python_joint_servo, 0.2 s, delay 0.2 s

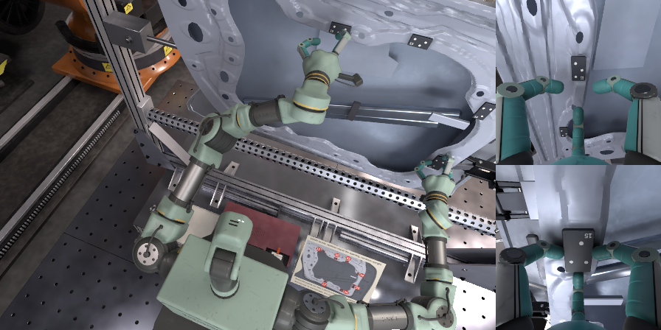R joints 58 68 -49 85 28 -18 -3, 701 -521 1272, 100 -1 1, 0 87 50, 44, tips 0 -31 132, 26 15 132, -25 14 133. L joints 116 -4 -55 71 54 -112 120, 630 -40 1647, 100 4 0, 2 -50 -86, 47, tips 0 32 133, 28 -16 133, -27 -16 132. Torso joints 474. Base. Camera -107 -81 2155, 51 16 -85, 37 -93 4
right.servo_j([1.020, 1.184, -0.862, 1.490, 0.487, -0.317, -0.045])
right.gripper.move(0.044)
right.move_thumb(0.000, -0.031, 0.132)
right.move_index(0.026, 0.015, 0.132)
right.move_middle(-0.025, 0.014, 0.133)
left.servo_j([2.027, -0.062, -0.965, 1.246, 0.947, -1.951, 2.088])
left.gripper.move(0.047)
left.move_thumb(0.000, 0.032, 0.133)
left.move_index(0.028, -0.016, 0.133)
left.move_middle(-0.027, -0.016, 0.132)
torso.move(0.474)
base.move(0.000, 0.000, 0.000)

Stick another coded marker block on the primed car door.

right.servo_j([1.007, 1.193, -0.850, 1.505, 0.482, -0.321, -0.035])
right.gripper.move(0.030)
right.move_thumb(0.000, -0.027, 0.131)
right.move_index(0.023, 0.011, 0.131)
right.move_middle(-0.023, 0.013, 0.131)
left.servo_j([2.029, -0.064, -0.963, 1.244, 0.949, -1.954, 2.088])
left.move_middle(-0.027, -0.015, 0.133)
